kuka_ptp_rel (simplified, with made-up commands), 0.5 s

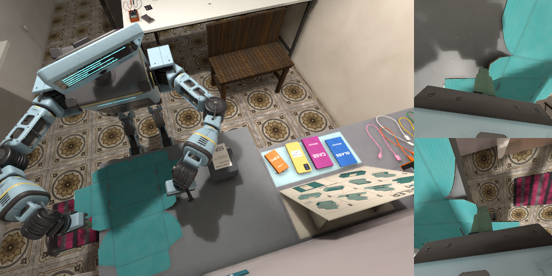R joints 126 33 -93 68 -77 83 -147, 640 -212 12, -1 20 -98, 3 -98 -20, 0. L joints 120 33 -80 75 -82 85 -136, 626 165 31, 2 -30 -95, 3 -95 30, 0. Torso joints 320. Base. Camera 857 265 862, -48 10 -87, 28 96 -4

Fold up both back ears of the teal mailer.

R: PTP_REL {A1 0.03, A2 0.09, A3 0.01, A4 0.15, A5 0.01, A6 0.01, A7 0.06}
R: GRIP(0.1)
L: PTP_REL {A1 0.66, A2 -4.63, A3 1.65, A4 -1.80, A5 3.79, A6 -3.80, A7 2.42}
